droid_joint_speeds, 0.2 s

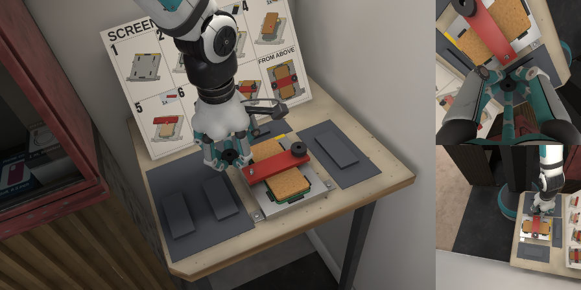R joints -26 46 104 1 29 -155, 523 225 94, -1 0 -100, -100 0 1, 26, tips 0 -21 146, 19 -6 146, 12 17 145, -13 17 146, -20 -6 146. Torso joints 858. Camera 423 -204 575, 13 69 -71, 92 -35 -17

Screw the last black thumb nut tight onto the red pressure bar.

[0.20, 0.21, -0.30, -0.02, 0.06, -0.68, 0.93, 0.000, 0.000, 0.000, 0.000, 0.000, 0.000, 0.000, 0.000, 0.000, 0.000, 0.000, 0.000, 0.000, 0.000, 0.000, 0.000]
